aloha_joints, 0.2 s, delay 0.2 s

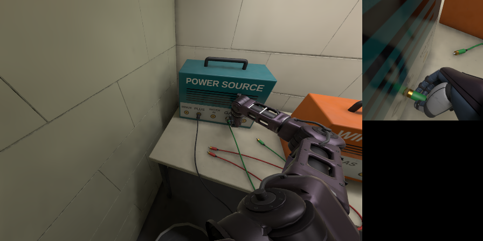R joints 29 78 -35 85 61 -74 152, 458 -536 863, 65 9 -75, -55 -62 -56, 10, tips 11 29 104, 21 52 106, 6 51 106, -9 37 46, -19 36 42. Torso joints 633. Base. Head -28 43. Camera 124 -43 1360, 65 -34 -68, -46 -89 0
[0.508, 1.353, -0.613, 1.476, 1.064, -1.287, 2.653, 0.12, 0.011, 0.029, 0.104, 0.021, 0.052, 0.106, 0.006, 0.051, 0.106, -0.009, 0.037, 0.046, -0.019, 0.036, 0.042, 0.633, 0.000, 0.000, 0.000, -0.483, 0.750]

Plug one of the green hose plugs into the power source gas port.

[0.506, 1.356, -0.613, 1.479, 1.067, -1.287, 2.652, 0.23, 0.011, 0.023, 0.104, 0.020, 0.057, 0.106, 0.005, 0.057, 0.106, -0.009, 0.037, 0.046, -0.019, 0.036, 0.042, 0.633, 0.000, 0.000, 0.000, -0.482, 0.750]
